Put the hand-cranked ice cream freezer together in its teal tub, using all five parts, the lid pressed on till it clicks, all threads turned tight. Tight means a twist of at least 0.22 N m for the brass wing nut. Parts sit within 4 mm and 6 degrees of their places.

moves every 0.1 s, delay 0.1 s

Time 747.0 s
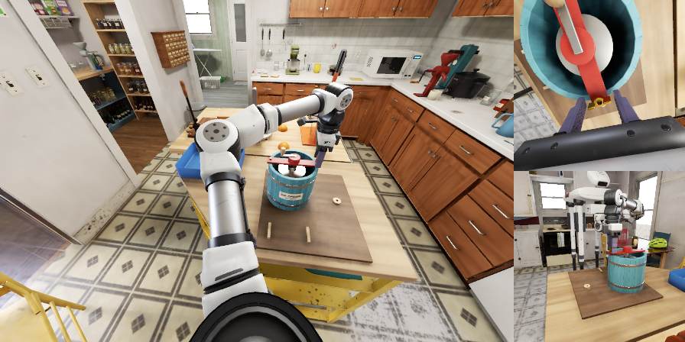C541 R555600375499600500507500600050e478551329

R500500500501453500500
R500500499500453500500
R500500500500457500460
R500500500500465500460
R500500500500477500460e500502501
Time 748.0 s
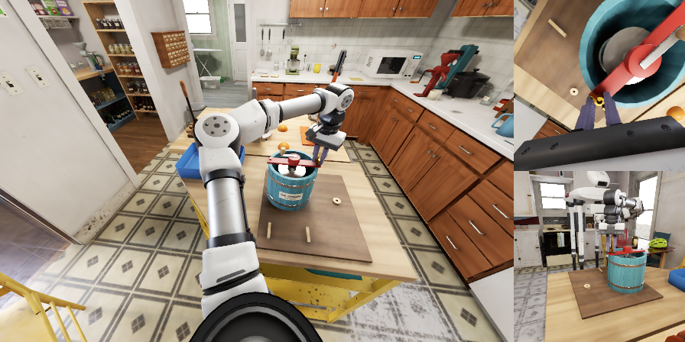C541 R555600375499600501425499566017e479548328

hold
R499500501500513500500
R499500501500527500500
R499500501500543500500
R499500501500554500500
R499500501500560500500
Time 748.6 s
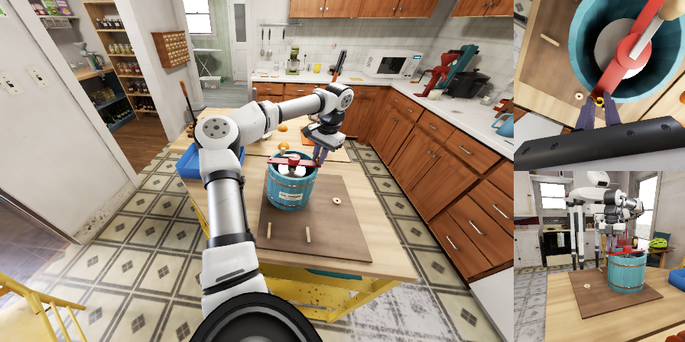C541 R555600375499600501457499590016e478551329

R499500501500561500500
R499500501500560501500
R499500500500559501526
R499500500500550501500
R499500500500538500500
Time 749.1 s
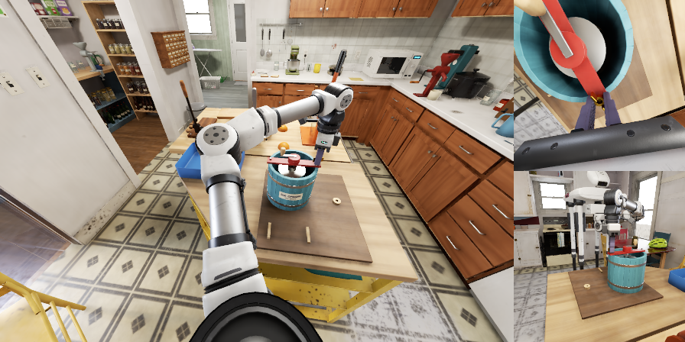C541 R555600375499600501555500584016e478556331

R499500500500522500500
hold
hold
hold
hold
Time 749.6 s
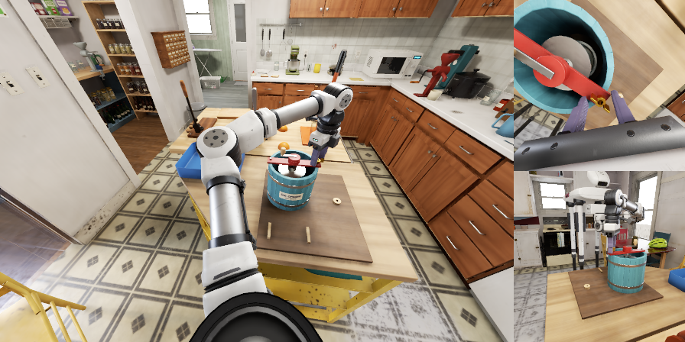C541 R555600375499600501575500566042e478557331

hold
hold
R504494486500492500500
R507489473500485500500
R503490470500480500500
R494496477500480500500
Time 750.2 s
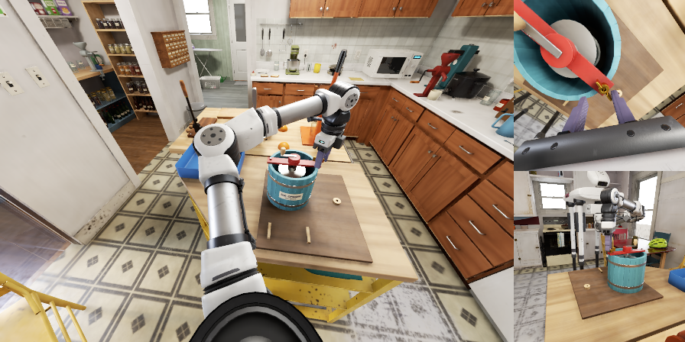C541 R557597367499600501563500578043e476554330

R484500489500480500500
R479500499500480499500
R478500510500480499500
R482500517500480500500
R492501521500479501500
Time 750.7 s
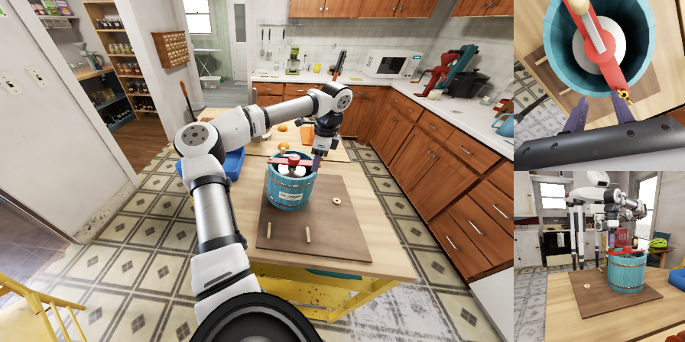C541 R548597367500600501533499595042e469552327

R506501520500479500500
R519501515500480500500
R528500509500480500500
R532500500500480500500
R531500492501480500500
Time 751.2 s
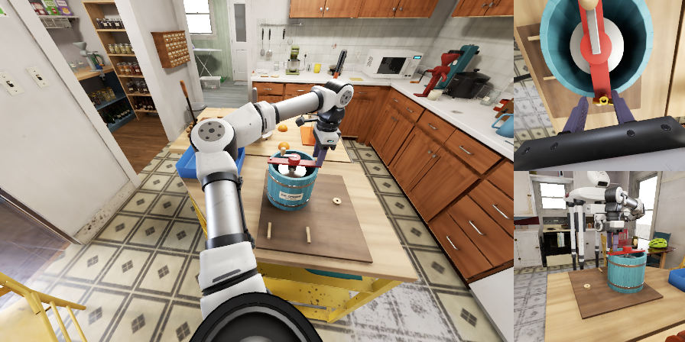C541 R555597373499600500501500600042e477551329

R523500485501481500500
R512500481500481499500
R498500481500480499500
R487500483500480500500
R479500490500480500500
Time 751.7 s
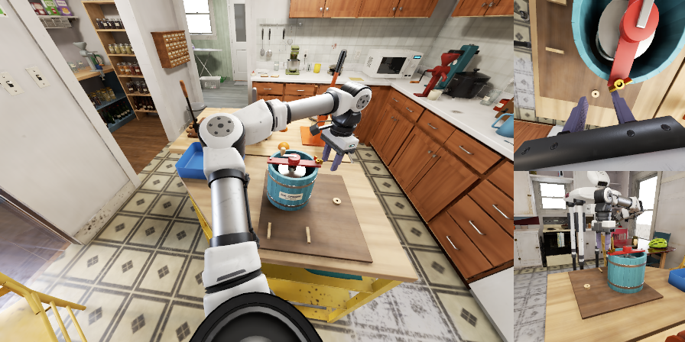C541 R561597365499600501464498593043e479547328

R476500498499480500500
R480500509499480500500
R489500518500480500500
R501500525500480500500
R511501527500480500500
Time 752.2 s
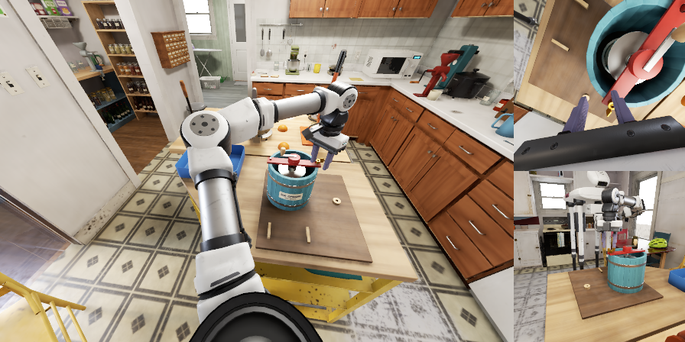C541 R554597370499600501435499576042e475546327

R521501524500480500500
R527501518501480500500
R526500506501480500500
R522500495501480500500
R512500485500480500500e504501501
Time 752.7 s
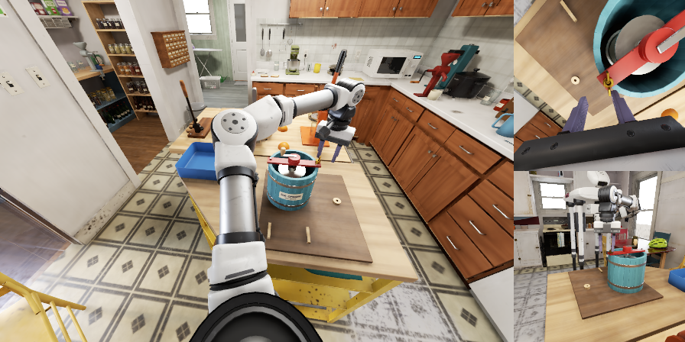C541 R565598376499600501412499548043e488546329

R504500479500481499500e492505501
R493500478500481499500e480503498
R485500481500480500500e478504498
R480499491500480500500e479506499
R480500504500480500500e484506499
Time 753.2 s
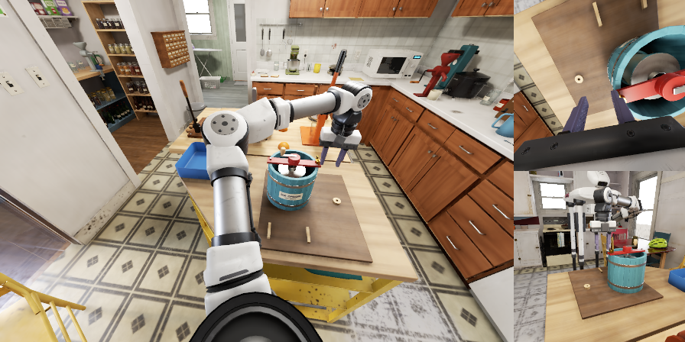C541 R562597368499600501401499516042e481548329

R483501518499480500500
R488501527499479500500
R497501532500480500500
R504501532501480500500
R512501524500480500500
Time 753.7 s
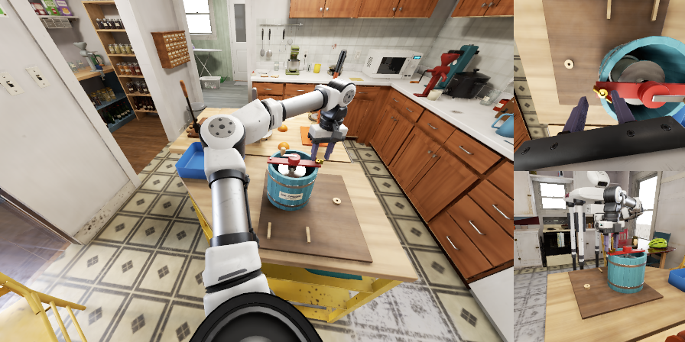C541 R557598378499600501401500485043e481549329

R518500513500480500500
R520500499500481500500
R518500488501480500500
R512500479501480500500
R504499477500480500500
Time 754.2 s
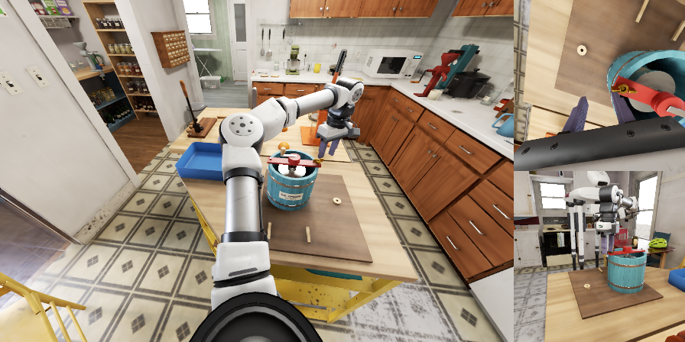C541 R565598379499600501414500449042e490548330

R493500480500480500500
R484500488500480500500e479500497
R477500500500480499500e478508500
R475500510499481499500e482509500
R482500510499488500500
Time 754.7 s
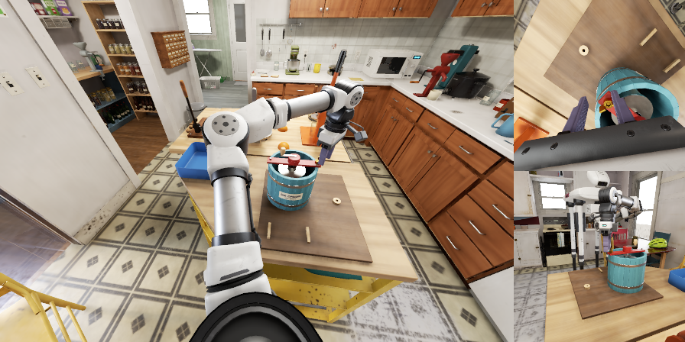C541 R559598375500600501434501425042e483548329

R491500505
hold
R500500501
R500500501
R499502499
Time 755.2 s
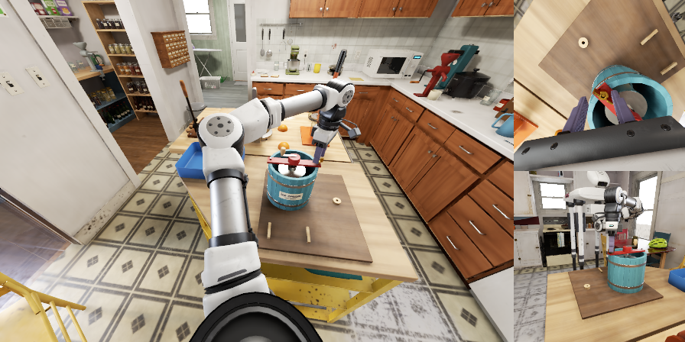C541 R556598377499600500439500421043e480548329

R498505496
R498506495500500500460
R498504496500500500460
R499501498500500500460
R500500499
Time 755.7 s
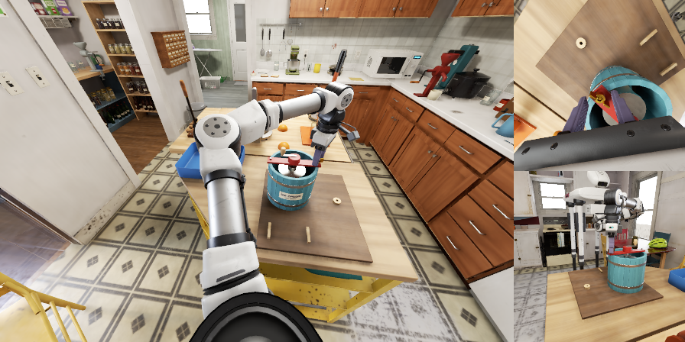C541 R555599375499600501439500421036e479549328

R501500499500500500464
R501500500
hold
hold
hold
R500500500500512500500
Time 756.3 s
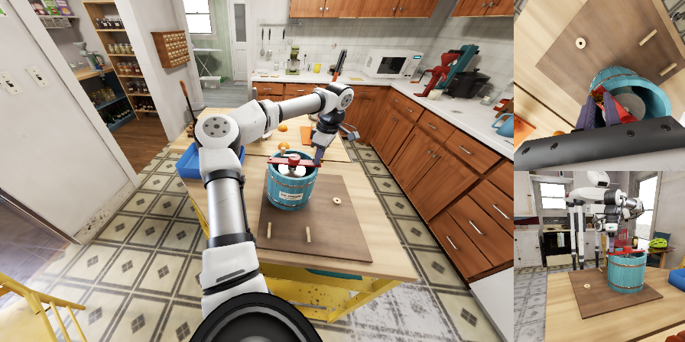C541 R555599375499600501439500421016e479548328

R500500500500527500500
R500500500500543500500
R500500500500553500500
R500500500500558500500
R500500500500560500500
